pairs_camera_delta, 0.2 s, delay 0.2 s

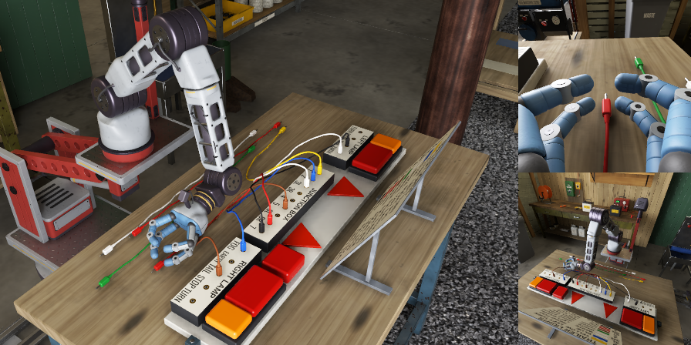R -232 189 1275, -55 68 -48, -82 -35 45, 19, tips 18 -18 131, 18 18 131, -18 20 146, -18 -20 147. Base. Camera 1807, 1 -80 -60

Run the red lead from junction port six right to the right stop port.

position x=+0 y=+12 z=+9 rotation rx=+0.1 ry=+0.0 rz=+0.0 grip=-1 thumb thumb_x=+0 thumb_y=+0 thumb_z=+0 index index_x=+0 index_y=+0 index_z=+0 middle middle_x=+0 middle_y=+0 middle_z=+0 ring ring_x=+0 ring_y=+0 ring_z=+0 | base forward=+0 left=+0 turn_left=+0.0
